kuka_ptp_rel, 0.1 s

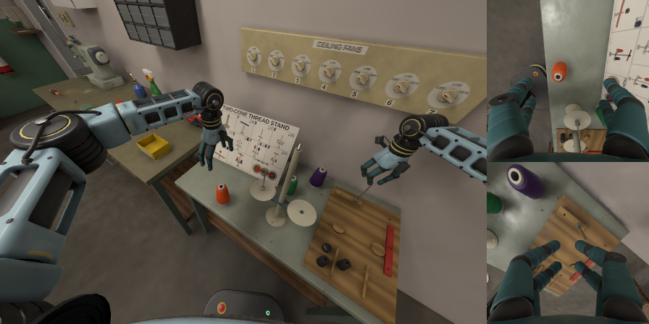R joints 87 62 -93 73 -89 84 -85, 527 -434 201, -1 1 -100, 11 -99 -1, 20, tips 19 -18 131, 19 18 131, -19 18 131, -19 -18 131. L joints 94 28 -95 76 -85 88 17, 551 135 248, -1 0 -100, 86 -50 -1, 103, tips 19 60 131, 19 -59 131, -19 -59 132, -19 59 131. Torso joints 702. Base. Camera 134 5 674, 68 6 -74, 8 -100 0

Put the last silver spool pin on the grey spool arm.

R: PTP_REL {A1 -0.78, A2 0.27, A3 0.00, A4 -0.93, A5 0.00, A6 -0.96, A7 -2.62}
R: GRIP(20.8)
L: GRIP(102.3)
